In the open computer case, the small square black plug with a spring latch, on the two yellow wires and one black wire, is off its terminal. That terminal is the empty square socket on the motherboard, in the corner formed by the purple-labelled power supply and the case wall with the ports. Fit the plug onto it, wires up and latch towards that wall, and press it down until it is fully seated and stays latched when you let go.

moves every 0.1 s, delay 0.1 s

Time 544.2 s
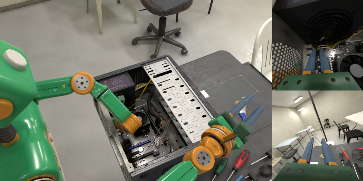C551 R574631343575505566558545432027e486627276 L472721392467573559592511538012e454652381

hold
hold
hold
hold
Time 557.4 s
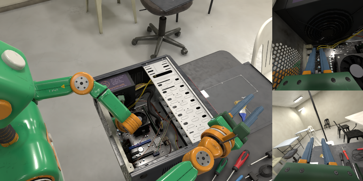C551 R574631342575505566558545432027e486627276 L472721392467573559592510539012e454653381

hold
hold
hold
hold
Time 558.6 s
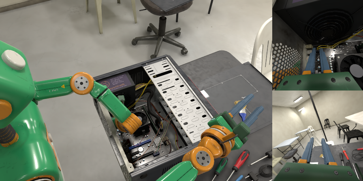C551 R574630342575505566558545432027e486627276 L472721392467573559592511539012e454653381

L499504501
L499502501499500500500
L499500501500500501510
L499500501500500501505
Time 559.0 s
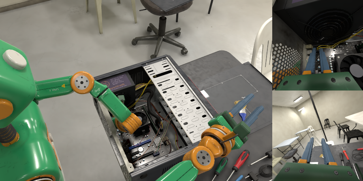C551 R574631343575505566558545432027e486627276 L472721392467574559592511538014e454652382

L498500500500500500500
hold
hold
L499500500
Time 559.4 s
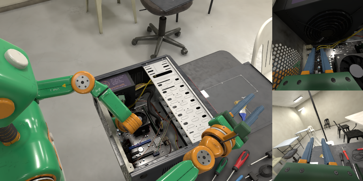C551 R574631343575505566558545432027e486627276 L472721392467573559592511538017e454652381

hold
hold
hold
hold
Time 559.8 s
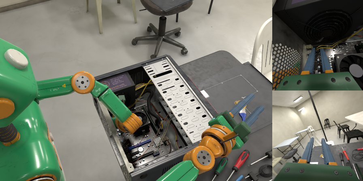C551 R574631343575505566558545432027e486627276 L472720392466573559592511538017e454652381

hold
L499501500
hold
hold
hold
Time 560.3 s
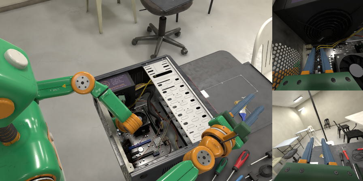C551 R574631343575505566558545432027e486627276 L473721392466573559592511538017e454652381

L500499499501500501500
L500498498502501502500
L502495497504501503500
L503493496505501503500
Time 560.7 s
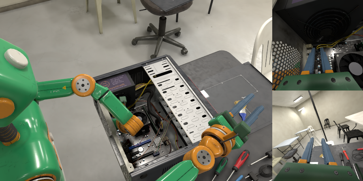C551 R574631343575505566558545432027e486627276 L473720392465571561592512538017e454653379

L505491494503501503500
L507489493
L510486493498500498500
L512481494495499494503
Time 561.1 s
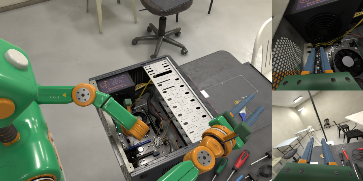C551 R575631343575505566558545432027e486627276 L476716389463568564592514538017e455656372

L511472495493499492500
L509465497493500492506
L507459499495503492500
L504456500497506492511
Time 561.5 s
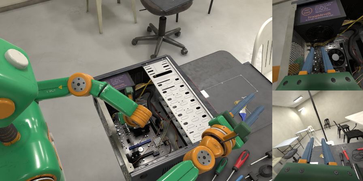C551 R574631343575505566558545432027e486627276 L481705386470576557592509537024e454646374

L501454499500511494500
L499454498503514496517e485467499
L498455497505516498500e483467492
L497457495505515499508e483471489
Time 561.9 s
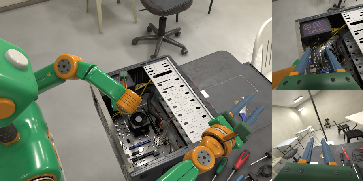C551 R574631343575505566558545432027e486627276 L483683385488579560598499520052e448631377

L497466495504512500500
L497478497503508501500
L498489500
hold
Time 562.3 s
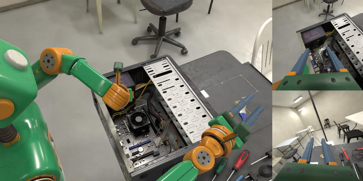C551 R574631343575505566558545432027e486627276 L483670383498576565600498505060e442621374

L498500501500500500500
L498500500
hold
hold
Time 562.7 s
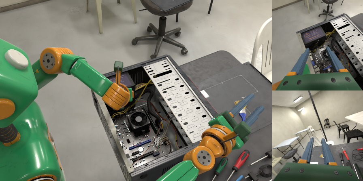C551 R574631343575505566558545432027e486627276 L483669383498576565600499504060e442621374

hold
hold
hold
hold
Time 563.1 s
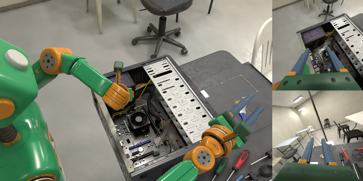C551 R574631343575505566558545432027e486627276 L483669383498576565600499504060e442621374

hold
hold
hold
hold
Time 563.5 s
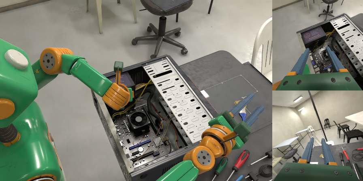C551 R574631343575505566558545432027e486627276 L483669383498576565600499504060e442621374

done
